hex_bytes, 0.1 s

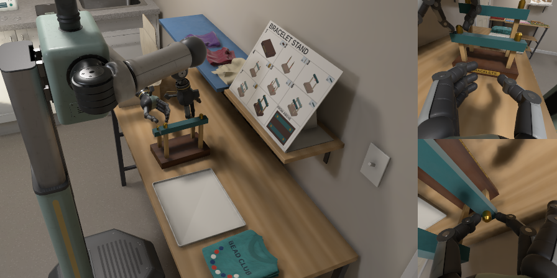R -40 967 1397, 24 97 1, 11 -3 99, 25, tips 0 -20 143, 23 102 130, 0 22 145, -23 102 130. L -184 1023 1459, 56 26 -79, -82 0 -58, 36, tips 0 28 144, 23 -26 147, 0 -26 146, -23 -26 146. Base. Camera 1113, 2 61 79, 100 -3 0

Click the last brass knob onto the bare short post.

800800800800800800C12800800800800800800800800800800800800800800800800800800B6E800800800800800800800800800800800800800800800
